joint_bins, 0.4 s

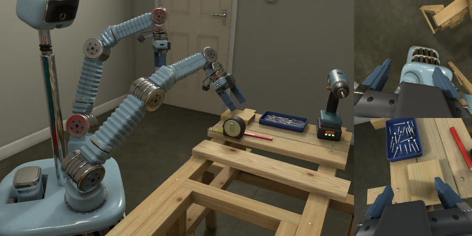R joints -31 49 0 42 -58 87 73, 679 -95 852, 47 -48 -74, -71 -70 0, 94. L joints -22 11 3 64 -20 112 18, 425 204 945, 0 0 -100, 0 -100 0, 94. Torso joints 254. Camera 104 -1249 1303, 25 89 -38, 96 -26 2

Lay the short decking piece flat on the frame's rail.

129 117 129 144 132 128 132 255 128 128 128 128 128 128 128 255 128
